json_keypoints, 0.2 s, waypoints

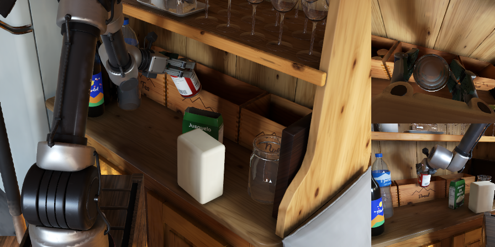R 475 592 237, 73 58 -36, 62 -78 1, 74. Camera 509 -822 868, -1 86 -51, 100 1 0
{"arm": {"points": [387.6, 523.0, 281.0, 446.2, 628.9, 236.8, 504.6, 555.3, 237.6]}}

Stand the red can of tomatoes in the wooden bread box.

{"arm": {"points": [401.3, 540.7, 284.6, 469.7, 642.2, 252.2, 518.0, 577.6, 252.4]}}
